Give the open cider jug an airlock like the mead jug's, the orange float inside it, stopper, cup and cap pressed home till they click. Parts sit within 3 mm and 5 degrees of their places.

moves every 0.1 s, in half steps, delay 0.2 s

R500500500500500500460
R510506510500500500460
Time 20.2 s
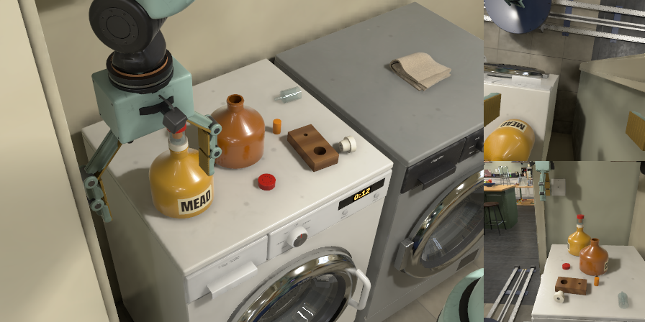C544 R465682417500600500417500444176e554524394

R526514525499498502460
R545522547498494503460
R561524565495488506460
R571526575496482509460
R575524580494476511460
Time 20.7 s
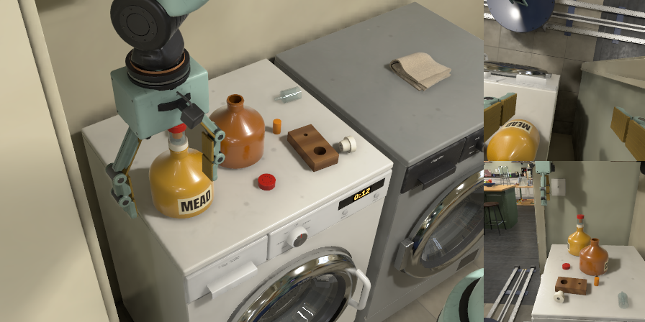C544 R473686425498600498420497440136e558523398

R573520579494472511460
R569518581494470511460
R571514579496472509470
R574516581498474506500
R577520581499476504500
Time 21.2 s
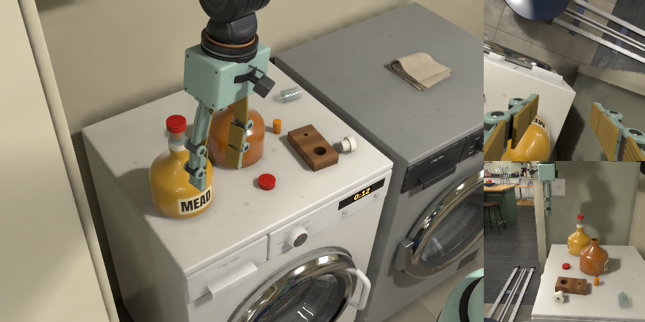C544 R491691446488599489438483424067e568521410

R578526579500476507500
R578534579500476510500
R579538575503476512500
R575540573505476514500
R576538568505478514500
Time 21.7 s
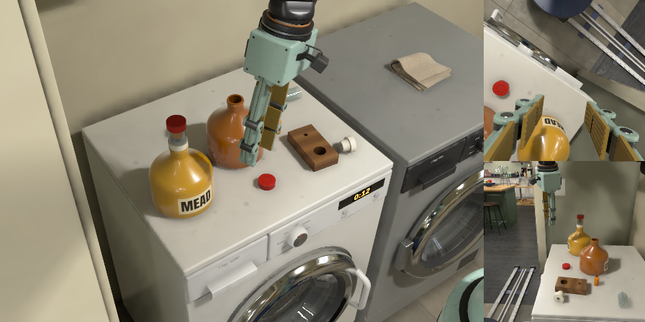C544 R511698466480596483458476413066e575523426

R575540570505478514500
R575542570506478515500
R575542570505476516500
R573544569507478518500
R573544569507478518500
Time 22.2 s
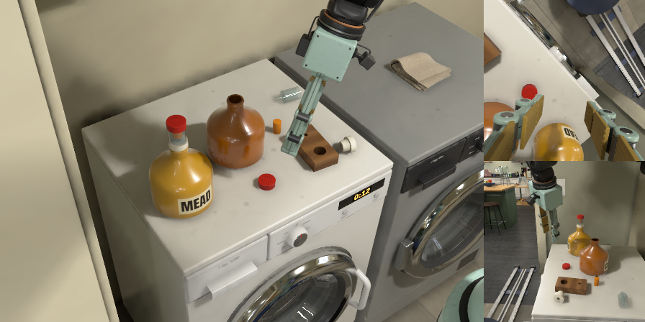C544 R531708484468592479482472406066e583529446

R575546567508478519500
R577546571510478520500
R578548572510478520500
R577546571510478520500
R574550571510480520500
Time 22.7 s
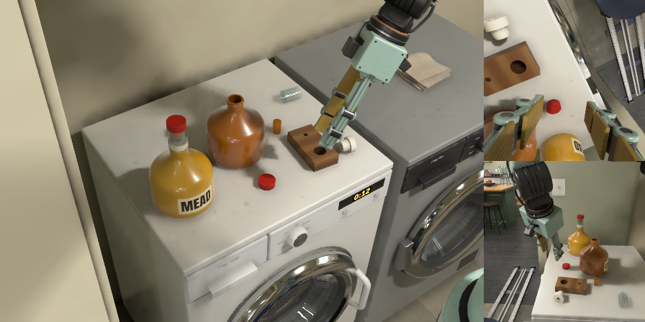C544 R550720502454586476506477403066e598541471

R574550571510480523500
R573550569512480524500
R572552570513482523500
R569554565513482523500
R556554558511484521500
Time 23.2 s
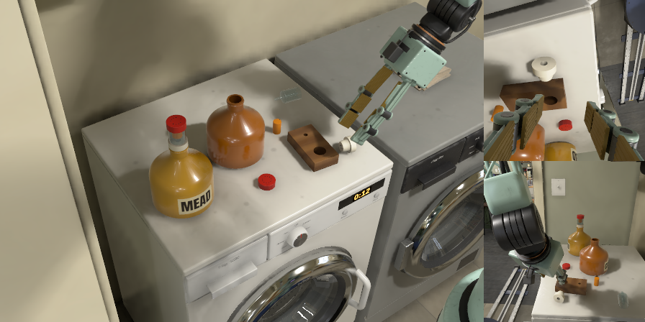C544 R570733520442577473529489405066e617560495

R538550542509490517500
R519536525508494509500
R506516509
hold
R498498499501502498500
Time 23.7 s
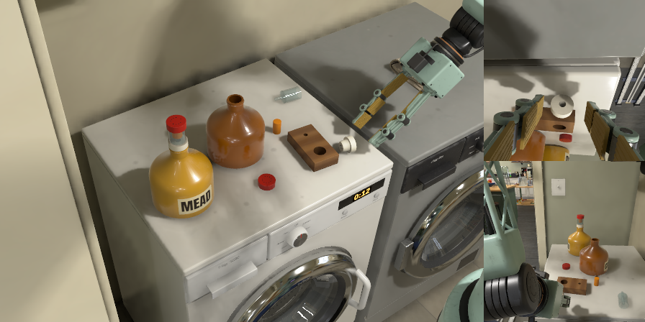C544 R579743530435570472539499408066e629575507

hold
hold
R488506496
R476516492500502500500
R468524489
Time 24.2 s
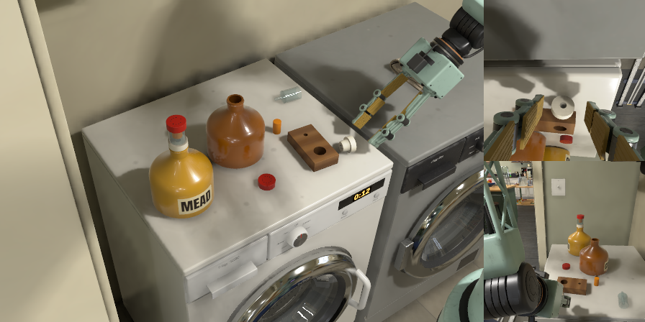C544 R578743529435571473538500408066e628575507

R471524488
R477520490
R483516492500500500460
R491510496502500501460
R496506499502500501460
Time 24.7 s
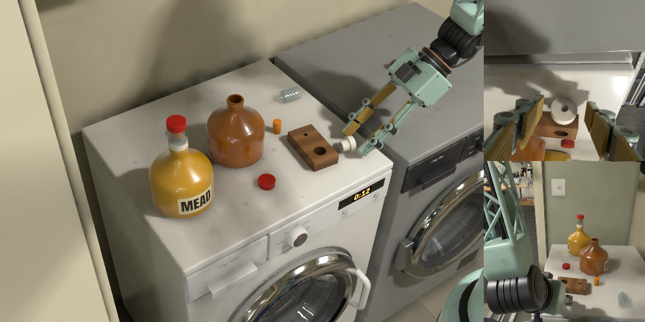C544 R571749527435571473538499407066e624578510

hold
R500500500500502500460
R500498500500500500460
R500498500500500500490
R500500500500500500490
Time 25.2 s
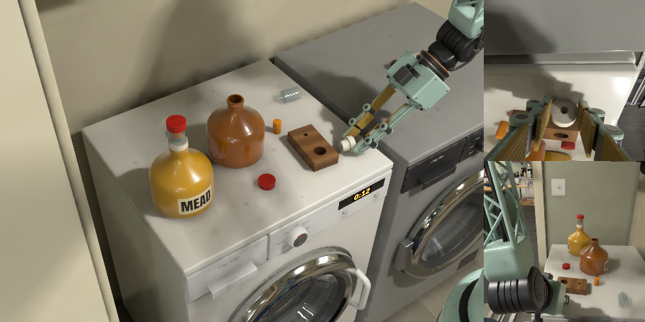C544 R571749527434570473538500407040e624578510

R500500500500500500490
hold
hold
hold
R497478500501500496500
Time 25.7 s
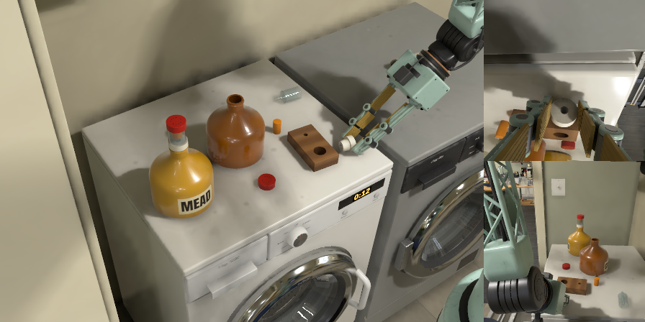C544 R571749527434570473538500407040e624578510

R492454501503498490500
R482434501507492478500
R470430503509490469500
R462428501508488463500
R457430500511488463500
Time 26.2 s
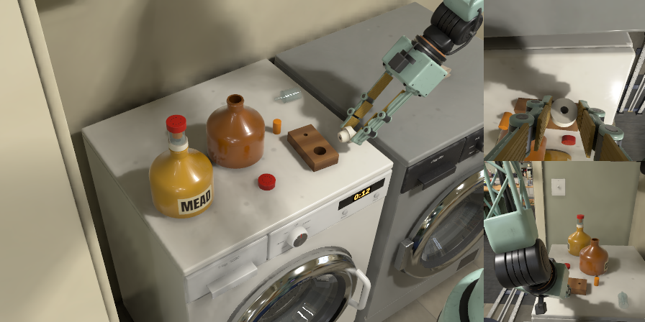C544 R567738527444579474541499409040e614564499

R452432501514486463500
R449432501515486464500
R442430501515488464500
R437428500517488465500
R430426499518488466500
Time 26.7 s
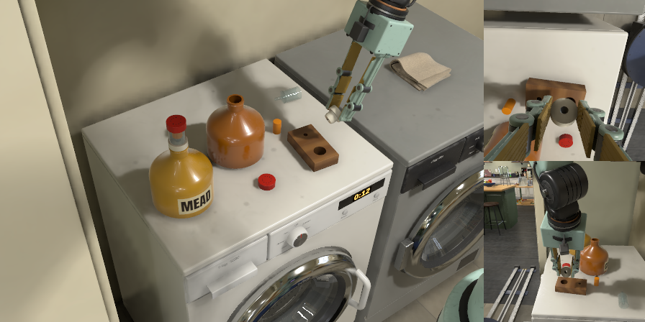C544 R555720527475595480549495413040e592545475

R427426497520488467500
R424430497521488469500
R421434495523490470500
R421442495523490470500
R420450492523490470500
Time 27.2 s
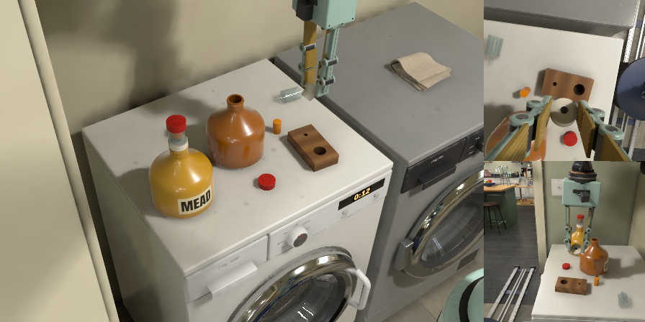C544 R536701527504600497556495417040e574535454

R420460492525490471500
R420470492525490471500
R422484491527490471500
R422496491527492471500
R424506490527492471500
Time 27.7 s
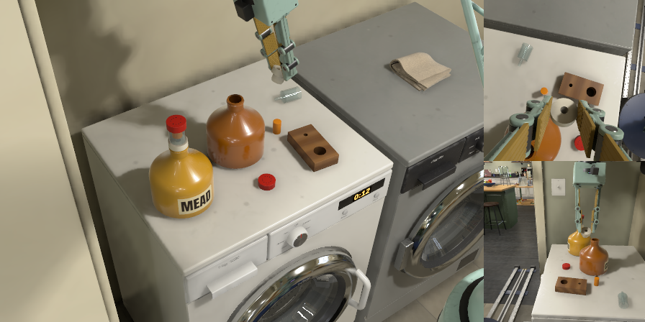C544 R516691525528594519562497421040e555536442

R424514490527492471500
R427528490527492471500
R433536489526494472500
R449544491521494479500
R465544493515496487500
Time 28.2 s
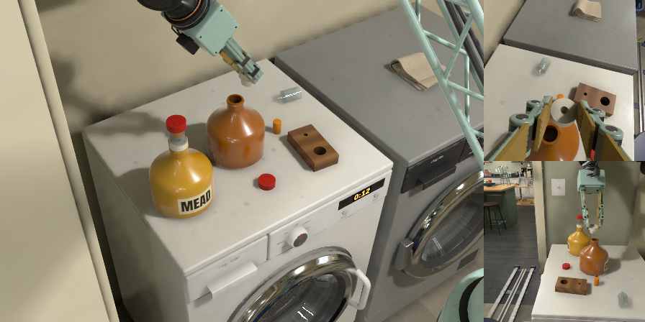C544 R497695522548577541566499424040e528549438

R484530498508496493500
R496514499
hold
R503500500499500502500
R503502500
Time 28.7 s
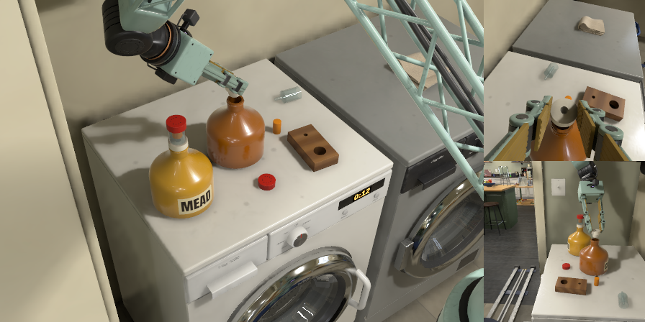C544 R492701521552571548567500426040e518557438

R503506500
R503514500
R503518500
R502520501
R500520500
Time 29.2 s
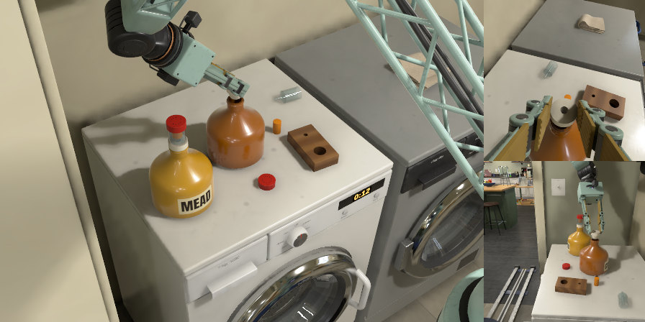C544 R493704521552571547567500426040e518558439

R500520500
R500518500
R500518500
R502516501
R502516501
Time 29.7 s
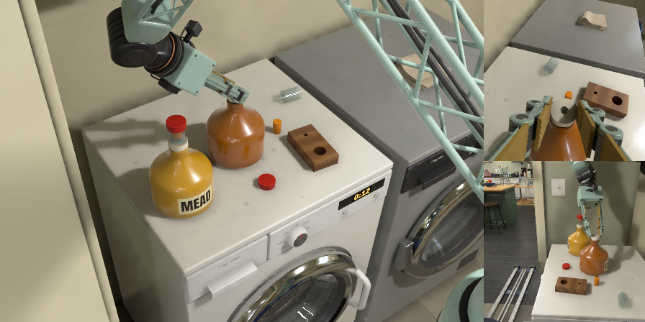C544 R493708521552571548567500426040e515560440

R504518501
R504522501
hold
hold
R504514501
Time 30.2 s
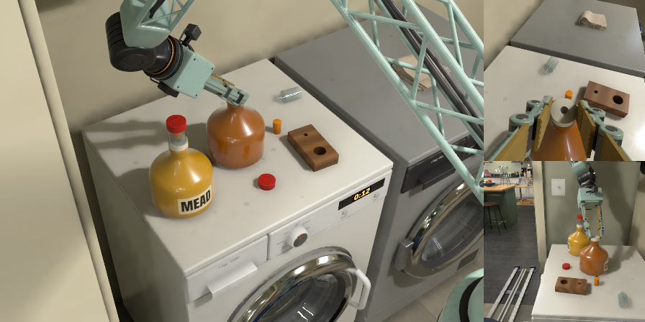C544 R493709521552570548567500426040e514561440

R503508500
R501502498
R500498500
R500496500
hold
hold
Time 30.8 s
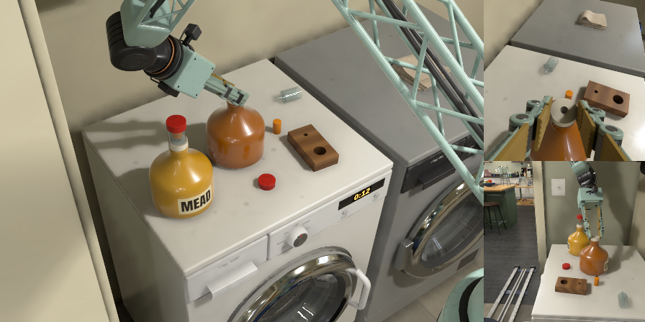C544 R493709522552571548567500426040e515561440

R498498499500500500510
R498500499500500500518
hold
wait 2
R501498498499502502508
R502478497496502502500
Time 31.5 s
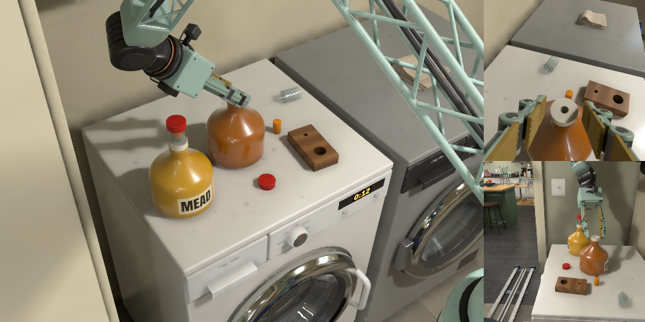C544 R493709521552570548567500426058e515561440

R506456499492500507500
R524440508488502516500
R547442518481504525496
R563454530474506531500
R571468536473506532500
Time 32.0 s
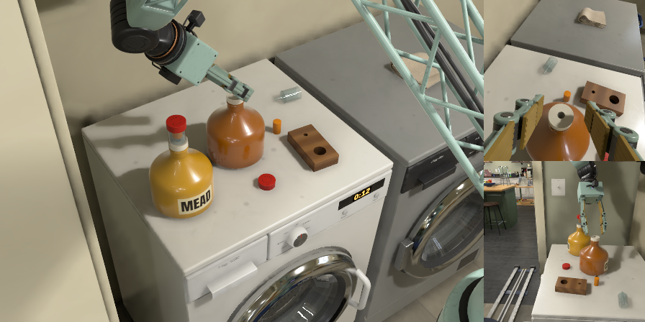C544 R495700522548577543566501425066e528550439

R576482543475506533500
R577492544476508535500
R578504547479508534500
R575514550480508533500
R576526548483508532500
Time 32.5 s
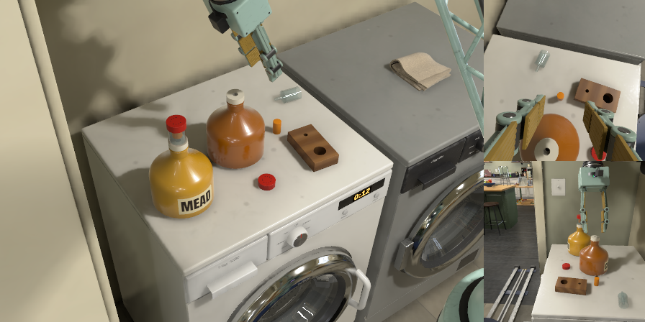C544 R514694532525594523562503421062e556538447

R577534551486508532500
R574544554486510532500
R569552558489510532500
R562560560489510532500
R555564560487510530500
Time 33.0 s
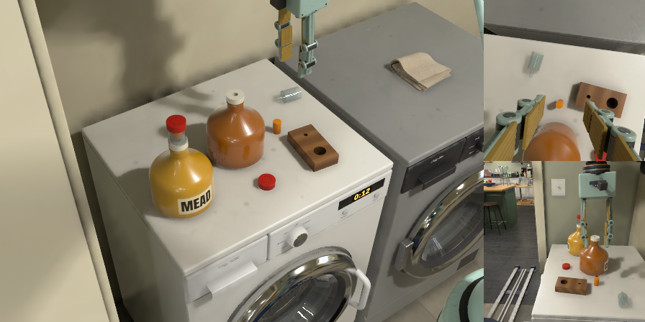C544 R533703545499600507554507416062e575540462

R546570565486510532500
R539576570483508532500
R525574572482508534500
R510572576480506533500
R495566572479504531500
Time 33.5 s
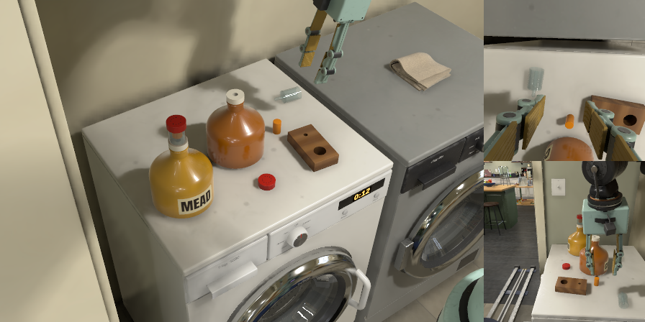C544 R546720562473596495545508411062e590557489

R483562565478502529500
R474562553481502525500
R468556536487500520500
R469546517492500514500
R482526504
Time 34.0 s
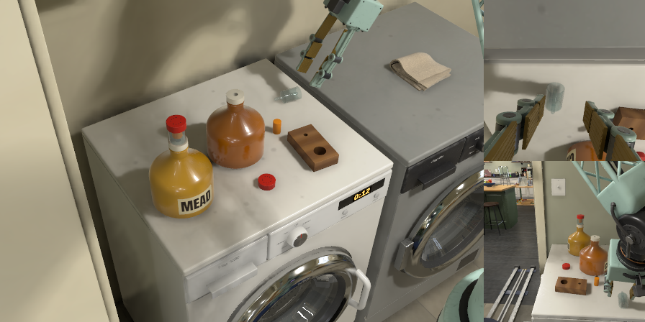C544 R543736578452585477542500409062e596585514

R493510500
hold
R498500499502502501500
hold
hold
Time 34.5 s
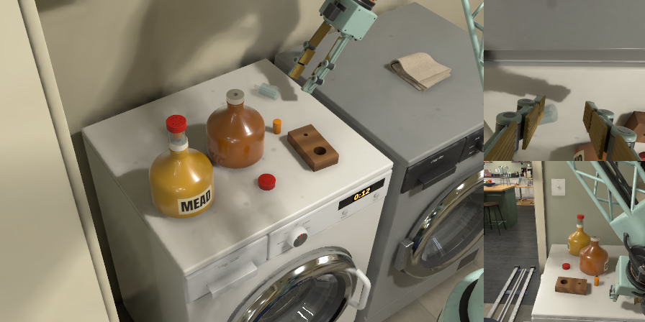C544 R540741580448582475542500409062e596589517

hold
R486498495502506501500
R472494491502514501500
R461490488502524504500
R458488488504530505500
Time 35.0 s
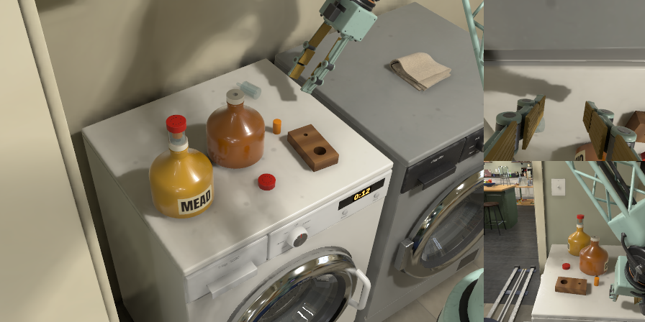C544 R539740579447582478539500408062e595587515

R460488487504534505500
R461488488504536505500
R466488489502536507500
R468490489504536505500
R470492490502536504500
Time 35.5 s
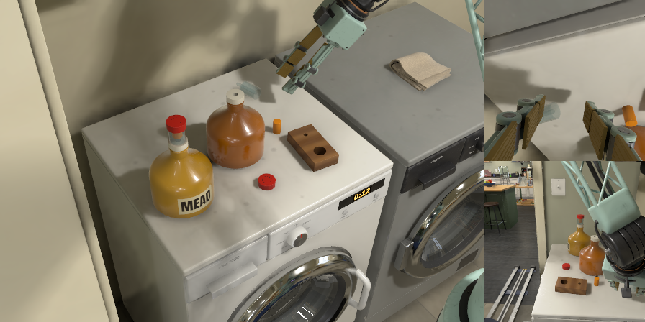C544 R528738576439579496512504401062e592577507

R472494491502536501500
R478496496501536498500
R478498496500536497500
R478498496498536496500
R480502497498536496500
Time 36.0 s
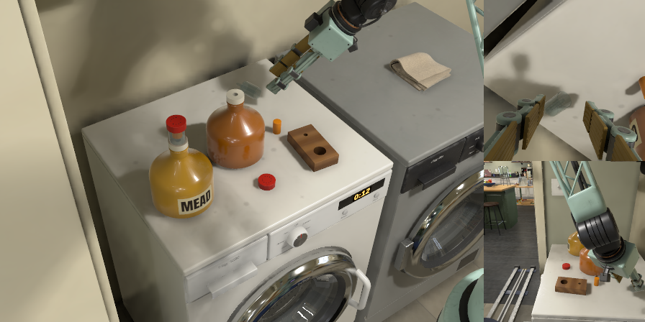C544 R521736574440578517480505402062e585569500

R478502499495536496500
R477506500495536496500
R476510502495536496500
R474512501495532496500
R476516505497526498500
